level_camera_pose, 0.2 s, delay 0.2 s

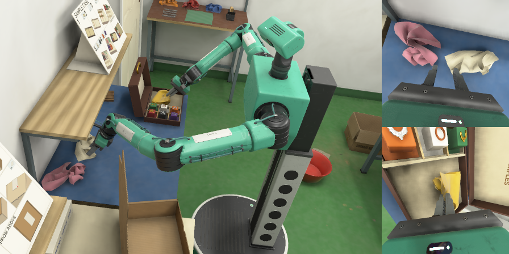R 20 1176 1817, -61 79 4, -79 -61 4, 3. L -307 1143 1252, -55 84 3, 6 0 100, 41. Base. Camera 2007, 8 61 79, 99 -13 0
R505794704439579504421439504003 L423786563445584503506500600041 B500500500

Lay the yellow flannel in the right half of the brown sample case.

R510798704436577504423436504004 L423786563445584504506499600041
